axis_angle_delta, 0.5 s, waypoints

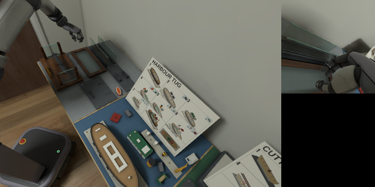R 576 -194 956, 1 -5 -100, 19 -98 5, 18, tips 13 24 104, 20 55 105, 5 54 105, -8 33 55. Base. Camera -156 -669 1565, 60 1 -80, 22 -96 15

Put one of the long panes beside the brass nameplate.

position: 4.7 -11.0 -1.0; rotation: 0.02 0.00 1.00 38.9; gripper: 1.8; thumb: 0.0 0.0 0.0; index: 0.0 0.0 0.0; ring: 0.0 0.0 0.0
base: 0.0 0.0 0.0
